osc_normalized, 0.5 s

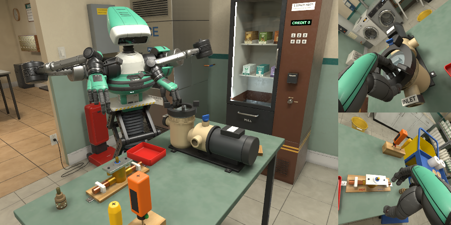R 478 -269 280, 0 -1 -100, 99 -15 0, 59, tips 15 10 124, 24 84 126, 6 84 125, -10 40 66, -22 39 60. L 408 65 212, 4 8 -100, -87 -49 -7, 16, tips 15 -32 123, 23 -63 125, 5 -63 125, -10 -43 56, -22 -42 51. Base. Camera 1406 -462 573, -84 43 -33, 47 88 -4

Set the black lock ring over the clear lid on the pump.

[0.000, 0.000, 0.000, 0.000, 0.000, 0.000, -0.24, 0.000, 0.000, 0.000, 0.000, 0.000, 0.000, 0.000, 0.000, 0.000, 0.000, 0.000, 0.000, 0.000, 0.000, 0.000, -0.008, -0.002, -0.094, -0.015, 0.009, 0.000, 0.98, -0.004, 0.008, 0.002, 0.000, 0.000, 0.000, 0.002, 0.001, -0.007, 0.000, 0.000, 0.000, 0.000, 0.000, 0.000, 0.000, 0.000, 0.000]
